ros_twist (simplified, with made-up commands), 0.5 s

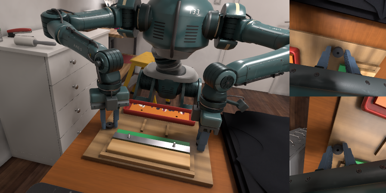R 460 -149 29, 0 0 -100, -51 86 0, 26. L 462 138 30, 0 0 -100, 100 0 0, 35. Base. Camera 936 34 400, -88 -14 -46, -20 98 8

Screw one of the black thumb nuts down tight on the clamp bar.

right_twist: {linear: {x: 0.011, y: 0.015, z: 0.058}, angular: {x: 0.02, y: 0.01, z: 0.03}}
right_gripper: {position: 0.022}
left_twist: {linear: {x: 0.000, y: 0.000, z: 0.000}, angular: {x: 0.00, y: 0.00, z: 0.00}}
left_gripper: {position: 0.035}
cmd_vel: {linear: {x: 0.000, y: 0.000}, angular: {z: 0.000}}
